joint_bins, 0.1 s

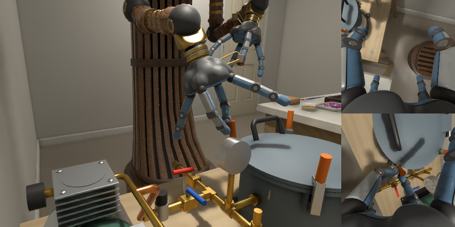R joints 21 24 -20 62 25 -63 49, 797 -270 828, 37 24 -90, 54 -84 0, 2, tips 0 -11 179, 146 0 158, 0 11 178, -146 0 158. L joints -29 -9 16 118 29 -94 77, 483 38 963, 11 -48 -87, -55 -76 34, 195, tips 0 110 179, 110 0 179, 0 -110 179, -110 0 179. Torso joints 585. Camera 1227 -660 1011, -85 46 -26, 47 88 1

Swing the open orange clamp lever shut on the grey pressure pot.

130 126 128 132 127 125 127 16 128 124 128 128 128 128 128 132 128 128 128 128 128 128 128 128 128 128 128 255 128 128 128 128 128 128 128 128 128 128 128 128 128
